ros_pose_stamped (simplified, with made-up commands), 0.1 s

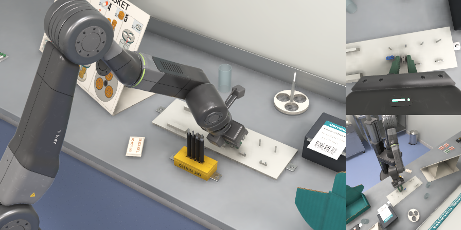R 460 -436 23, 44 -24 -87, -47 -88 0, 19. Camera -609 -530 1062, 73 17 -66, 20 -98 -3
pose: {position: {x: 0.4601, y: -0.4363, z: 0.0234}, orientation: {x: 0.938, y: -0.233, z: 0.250, w: 0.064}}
gripper: {position: 0.0189}

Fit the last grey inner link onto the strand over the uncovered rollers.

pose: {position: {x: 0.4600, y: -0.4364, z: 0.0237}, orientation: {x: 0.937, y: -0.233, z: 0.251, w: 0.062}}
